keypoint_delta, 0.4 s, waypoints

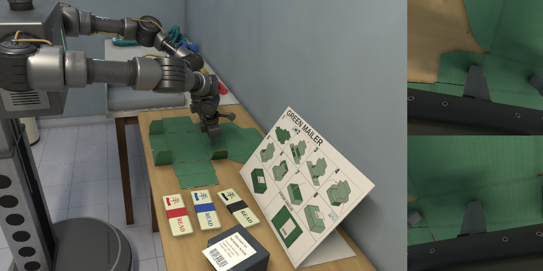R 71 711 1113, 12 97 22, 26 18 -95, 0. L 36 711 1243, 21 97 -12, 26 -17 -95, 0. Base. Camera 1529, 2 52 85, 100 -5 0

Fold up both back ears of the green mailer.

R503500489498500504500501495 L502500489
